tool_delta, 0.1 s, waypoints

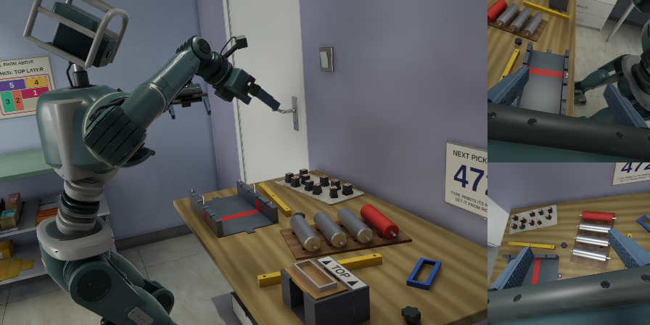R 24 157 1095, 64 62 44, 54 5 -84, 110. L -199 230 1500, 22 57 -79, -96 -2 -28, 110. Base. Camera 1353, -3 27 96, 100 10 0

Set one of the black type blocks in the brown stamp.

R500499499500500500500 L500500500 B516469512
